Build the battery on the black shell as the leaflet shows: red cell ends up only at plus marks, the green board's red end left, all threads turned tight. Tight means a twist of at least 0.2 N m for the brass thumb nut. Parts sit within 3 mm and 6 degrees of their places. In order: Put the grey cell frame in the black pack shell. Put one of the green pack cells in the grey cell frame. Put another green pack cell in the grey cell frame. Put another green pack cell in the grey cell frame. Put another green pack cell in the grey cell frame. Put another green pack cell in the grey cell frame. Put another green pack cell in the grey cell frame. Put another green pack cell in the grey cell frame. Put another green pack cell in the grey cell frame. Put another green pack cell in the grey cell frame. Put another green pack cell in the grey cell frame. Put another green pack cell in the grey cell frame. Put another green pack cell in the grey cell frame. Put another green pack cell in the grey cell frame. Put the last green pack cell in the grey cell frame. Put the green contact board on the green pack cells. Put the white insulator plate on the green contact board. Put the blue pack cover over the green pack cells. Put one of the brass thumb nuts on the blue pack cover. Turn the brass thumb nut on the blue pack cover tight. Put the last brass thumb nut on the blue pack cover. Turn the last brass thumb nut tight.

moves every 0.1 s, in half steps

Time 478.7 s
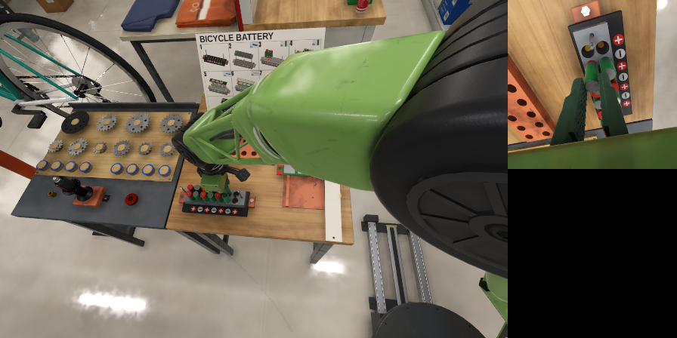C561 R460663320499600498489498401017e533529267

R500512500
R501510498
R500510500
R500506500
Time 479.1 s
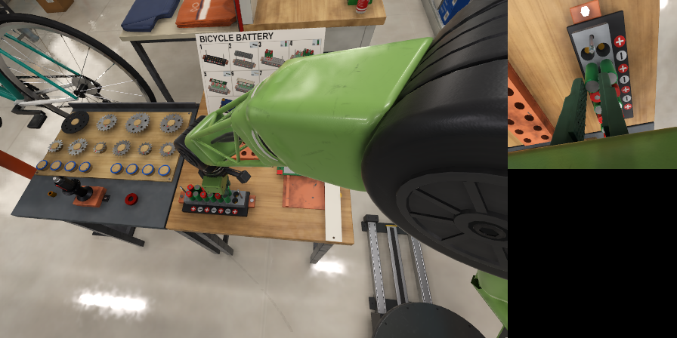C561 R460666320499600498489498401017e532530267

hold
hold
R500500500
R500500500500500500510
R500500500500500500507
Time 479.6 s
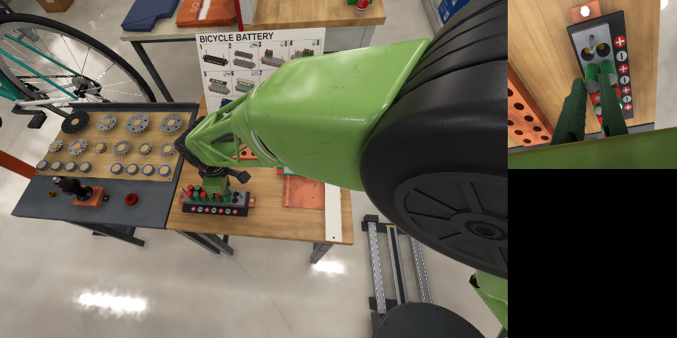C561 R460666320499600498489498401017e532530268

hold
hold
hold
R501492503
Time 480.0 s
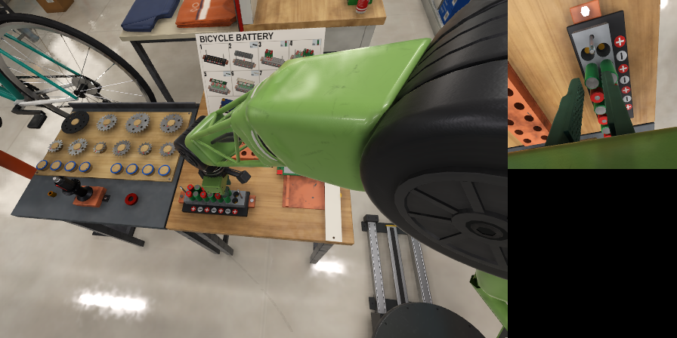C561 R460666320499600498489498401024e532530268

R502484508501500498506
R507482529
R513490557
R519498580
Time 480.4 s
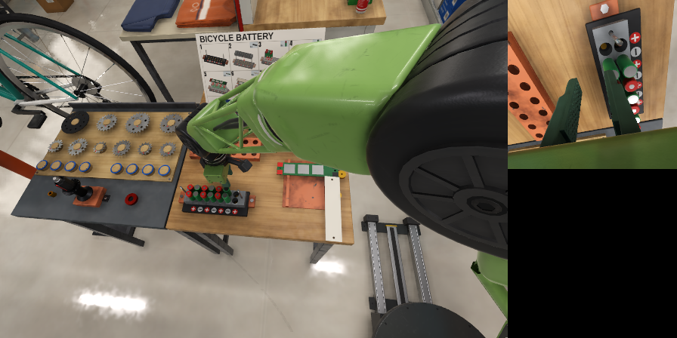C561 R462663327500600499489499401030e534530270

R520504593
R524506598
R524508600
R523506599502500501500
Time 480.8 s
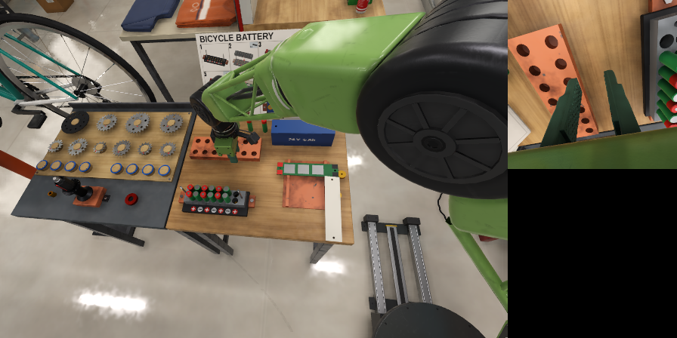C561 R467664350500600498489498401030e537537282

R521508598
R524506598
R524506598
R521506595503500499500
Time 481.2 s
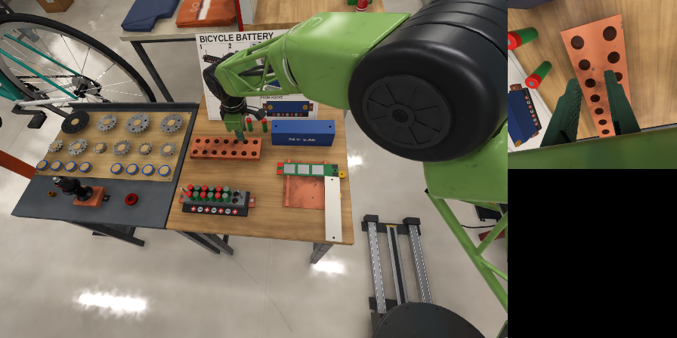C561 R471665368500600499489499401030e539546295

R521506591
R517504576
R515504560502500501500
R508502539
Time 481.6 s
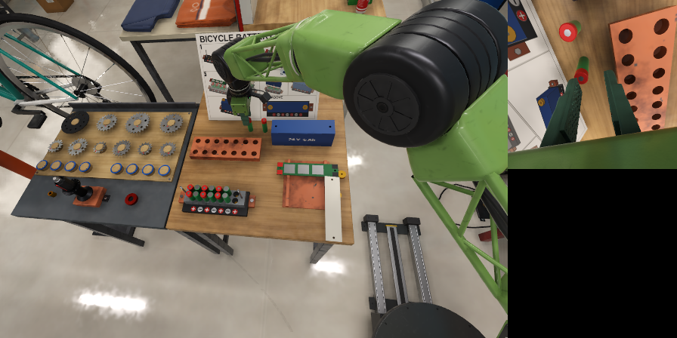C561 R475666386500600500489500401030e541554304

R505502525
R504500512
R501500506
hold
